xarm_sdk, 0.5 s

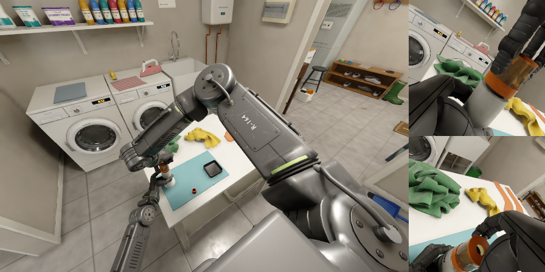R 514 -91 159, -1 1 -100, 58 -82 -1, 50, tips 12 7 105, 20 70 105, 5 70 105, -8 33 55, -18 32 50. L 519 -103 79, 22 -95 -23, -98 -22 -1, 25, tips 13 -19 104, 20 -55 105, 6 -59 104, -9 -37 46, -18 -35 43. Base. Head -33 43. Camera 123 -45 663, 61 -39 -69, -54 -84 0
right.set_servo_cartesian([514.4, -91.5, 158.8, -179.5, 0.1, 35.2])
right.set_gripper_position(531)
right.move_thumb(12.3, 7.4, 104.8)
right.move_index(20.3, 70.3, 105.3)
right.move_middle(5.3, 70.5, 105.5)
right.move_ring(-8.2, 33.3, 55.5)
right.move_little(-17.8, 32.2, 49.7)
left.set_servo_cartesian([518.9, -103.2, 78.8, -178.0, -76.5, -79.2])
left.set_gripper_position(268)
left.move_thumb(13.2, -19.0, 104.1)
left.move_index(19.6, -55.3, 105.1)
left.move_middle(5.7, -58.7, 104.5)
left.move_ring(-8.7, -36.7, 46.5)
left.move_little(-18.5, -35.1, 42.6)
base.move(0.0, 0.0, 0.0)
head.move(-32.7, 43.3)

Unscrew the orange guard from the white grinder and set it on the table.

right.set_servo_cartesian([515.3, -90.5, 161.8, -179.9, -0.1, 15.7])
right.set_gripper_position(535)
right.move_thumb(12.5, 7.3, 104.8)
right.move_index(20.3, 70.4, 105.3)
right.move_middle(5.3, 70.3, 105.4)
right.move_little(-17.2, 32.1, 49.1)
left.set_servo_cartesian([518.9, -103.0, 78.6, -178.0, -76.6, -79.2])
left.set_gripper_position(108)
left.move_thumb(12.7, -32.2, 101.1)
left.move_index(19.1, -50.1, 103.1)
left.move_middle(4.8, -52.5, 102.1)
left.move_ring(-8.8, -36.7, 46.5)
left.move_little(-18.1, -35.1, 42.6)
head.move(-32.6, 43.3)
